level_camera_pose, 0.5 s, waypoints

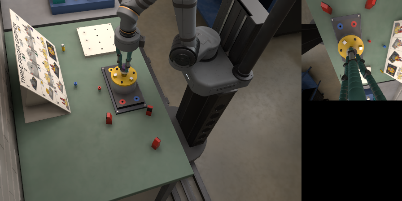R 7 977 839, 0 100 -1, -59 -1 -81, 26. Base. Camera 1138, 10 82 56, 99 -12 0
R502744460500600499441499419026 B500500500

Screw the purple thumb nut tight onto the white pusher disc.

R502744460499600500412499452017
